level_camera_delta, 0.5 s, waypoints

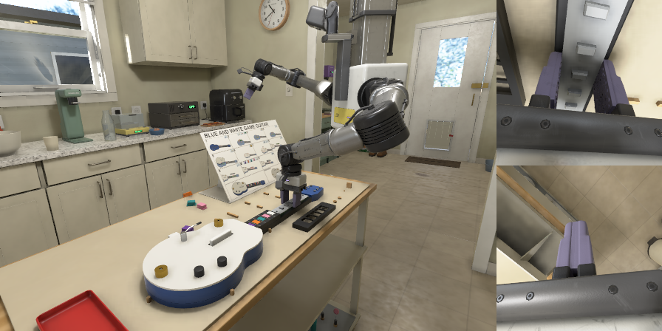R -6 38 1536, -52 85 -7, -19 -4 98, 0. L 140 392 905, 0 100 0, -76 -1 65, 37. Base. Camera 436, -1 27 96, 100 3 0

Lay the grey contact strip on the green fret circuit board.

R500500500 L500502500501500499515 B500500500
